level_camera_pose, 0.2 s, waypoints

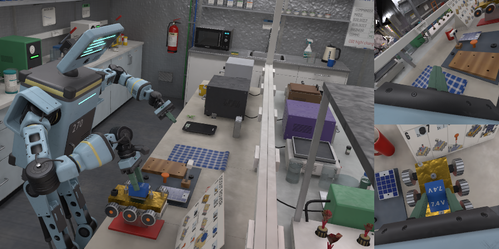R -121 759 1241, 38 92 -15, -21 -7 -97, 43. L -7 742 1915, 59 31 -74, -71 64 -29, 0. Base. Camera 953, 3 37 93, 100 -9 0
R470690560538592485479493403043 L498685729559531426429564471000 B500500500

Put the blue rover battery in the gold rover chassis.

R470691561538591485479493403032 L498685729558531425429564472000 B499500500
